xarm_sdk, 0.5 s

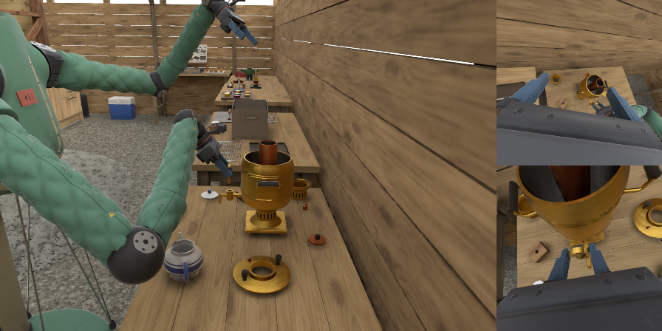R 702 42 200, 62 -6 -78, -11 -99 -2, 37. L 797 301 615, 58 -48 -65, -51 -84 18, 110. Base. Camera 626 -1047 628, 12 93 -35, 99 -13 1
right.set_servo_cartesian([702.2, 41.5, 199.6, -178.8, -38.3, -7.0])
right.set_gripper_position(283)
left.set_servo_cartesian([796.6, 301.0, 615.2, 165.0, -47.5, -19.7])
left.set_gripper_position(850)
base.move(0.0, 0.0, 0.0)

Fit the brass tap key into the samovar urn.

right.set_servo_cartesian([702.8, 31.1, 186.4, -179.3, -38.1, -9.0])
right.set_gripper_position(207)
left.set_servo_cartesian([797.2, 301.8, 614.6, 165.0, -47.5, -19.7])
